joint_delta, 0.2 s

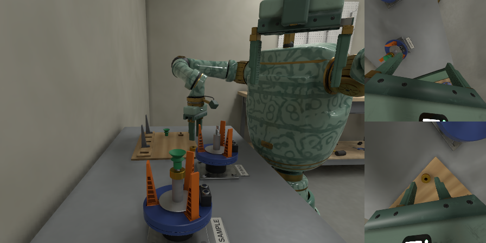R joints 108 31 -104 113 -115 93 -69, 435 -106 72, -1 0 -100, 85 53 -1, 46. L joints 140 48 -113 77 160 -130 102, 525 354 313, 0 0 -100, -48 88 0, 110. Torso joints 278. Base. Camera 854 599 330, -44 -86 -24, -89 46 0

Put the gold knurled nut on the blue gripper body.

R483512481505484475466500 B500500500
